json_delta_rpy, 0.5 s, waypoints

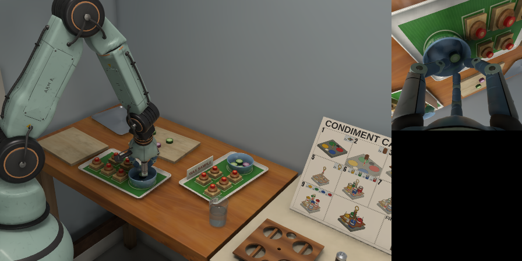R 371 -52 852, 27 27 -93, 65 66 38, 31, tips 0 -24 146, 21 13 147, -19 11 146. Base. Camera -535 -900 1663, 72 51 -48, 59 -81 3

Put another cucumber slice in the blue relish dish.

{"arm": {"position": {"x": 69.0, "y": 47.8, "z": 32.2}, "rotation": {"roll": -4.3, "pitch": 4.3, "yaw": 6.3}, "grip": 0.23, "thumb": {"thumb_x": 0.0, "thumb_y": 0.1, "thumb_z": 0.0}, "index": {"index_x": 0.3, "index_y": 0.2, "index_z": 0.3}, "middle": {"middle_x": -1.7, "middle_y": 1.3, "middle_z": 0.4}}}
